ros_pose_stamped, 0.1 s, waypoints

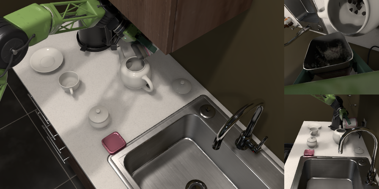R 1044 77 170, 44 -66 -61, 9 71 -70, 73. Camera 421 -655 1225, 36 45 -82, 79 -61 1
pose: {position: {x: 1.0443, y: 0.0767, z: 0.1698}, orientation: {x: -0.046, y: 0.895, z: -0.380, w: 0.227}}
gripper: {position: 0.0730}

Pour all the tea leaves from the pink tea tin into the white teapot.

pose: {position: {x: 1.0549, y: 0.0753, z: 0.1626}, orientation: {x: -0.105, y: 0.919, z: -0.369, w: 0.086}}
gripper: {position: 0.0539}
